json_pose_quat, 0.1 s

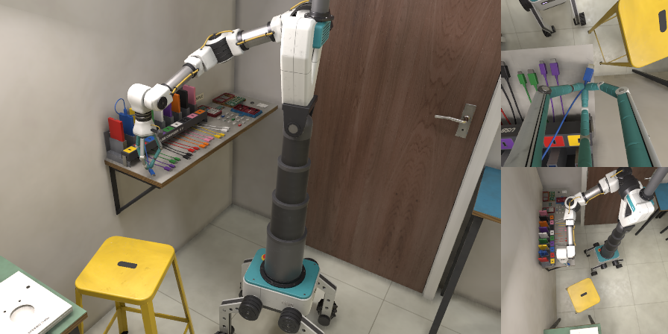R 554 109 856, 0 0 -100, 71 70 0, 1, tips 0 -7 200, 5 5 200, -5 4 201. Base. Camera -278 1327 1737, 27 -81 -52, -94 -34 4
{"arm": {"position": [0.554, 0.109, 0.856], "rotation": [0.001, 0.386, 0.922, 0.000], "gripper": 0.001, "thumb": [0.000, -0.007, 0.200], "index": [0.005, 0.005, 0.200], "middle": [-0.005, 0.004, 0.201]}, "base": [0.000, 0.000, 0.000]}

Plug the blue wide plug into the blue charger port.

{"arm": {"position": [0.554, 0.108, 0.865], "rotation": [0.000, 0.490, 0.872, 0.000], "gripper": 0.004, "thumb": [0.000, -0.010, 0.200], "index": [0.010, 0.006, 0.199], "middle": [-0.008, 0.005, 0.199]}}
